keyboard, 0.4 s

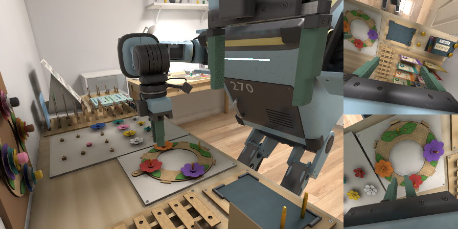R -51 242 499, 0 100 0, 39 0 -92, 20. L 98 58 258, 0 100 0, 55 0 -84, 110. Base. Camera 298, -2 33 94, 100 7 0

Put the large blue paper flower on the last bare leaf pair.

R> a65 w62 q2
